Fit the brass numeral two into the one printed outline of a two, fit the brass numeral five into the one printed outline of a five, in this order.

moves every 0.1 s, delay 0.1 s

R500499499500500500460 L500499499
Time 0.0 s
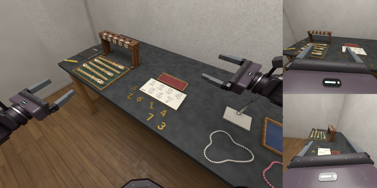C548 R568569348433507574569471566110e606611240 L425581333543507590590508457110e422626224

R496501500500500500460
R491505502500500499460
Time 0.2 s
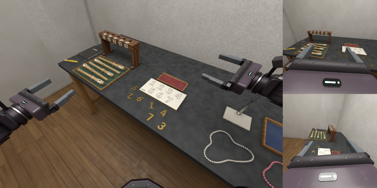C548 R568569348433507574570471566110e606611240 L425581333543507590590508457110e422626224

R483510506499499498500 L499500499
R475515509498499498461
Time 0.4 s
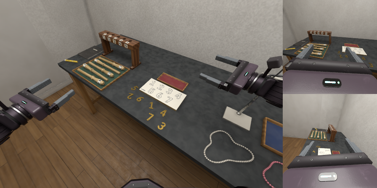C548 R565571349433508574569471566095e606611240 L425581333543507590590508457110e421626224

R468520512497499497500
R462524514496498496500
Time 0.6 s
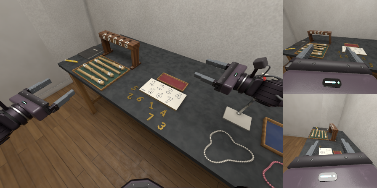C548 R559575352432510573568471568066e606611241 L425581333543507590590508457110e422626224

R459527515495497495500e498500520
R458529515494497495500e496500524
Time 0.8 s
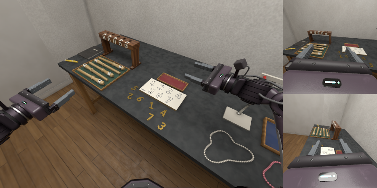C548 R550580355431515571566471570063e606611244 L425581333543507590590508457110e422626224

R457530516493497494500e496498528
R457530515492497492500e494497532
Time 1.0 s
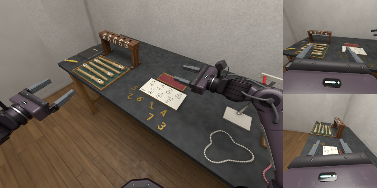C548 R541587359430522568563472573063e605611249 L425581333542507590590508457110e422626224

R459531514492496492500e490497536
R459532514491496491500e486497538
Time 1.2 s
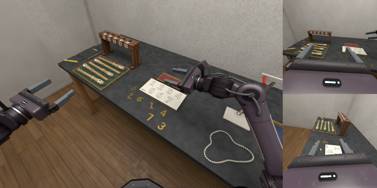C548 R531594363430530565559473576063e604611256 L425581333542507590590508457110e422626223

R459533514490496490500e481496542
R459532514489495490500e477494543
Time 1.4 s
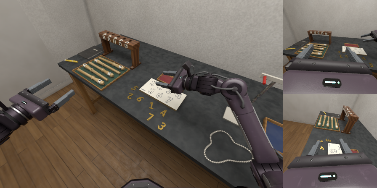C548 R522601366430539560555475580063e601610264 L425581333542507590590508457110e422626223

R461534513488494489500e473492544
R463534513488494488500e469489543
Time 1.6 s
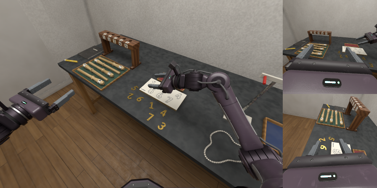C548 R513609370431550553549478584063e596609273 L425581333542507590590508457110e422626223

R464533512488494488500
R466532510488494488500
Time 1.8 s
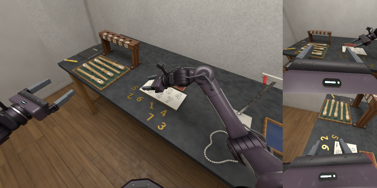C548 R505617373434560545543482588063e589607283 L425581333542507590590508457110e422626223

R470532508488495488500
R473532507488495488500
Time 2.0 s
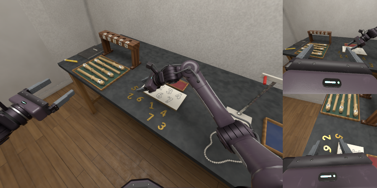C548 R499622374437568538539485591063e582603291 L425581333542507590590508457110e422626223

R476532506488495489500
R479530505489495490500
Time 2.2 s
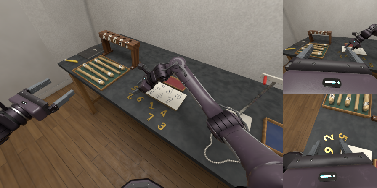C548 R491632377444578526533492594063e574598298 L425581332542507590590508457110e422626223

R485527504492496492500
R489523503495497494500
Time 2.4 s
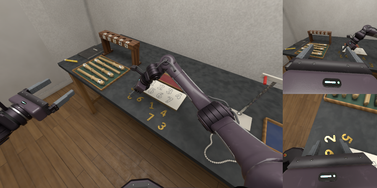C548 R487639378448584517529498596063e565592304 L425581332542507590590508457110e422626223

R493518501497499497500
R497512499499500499500
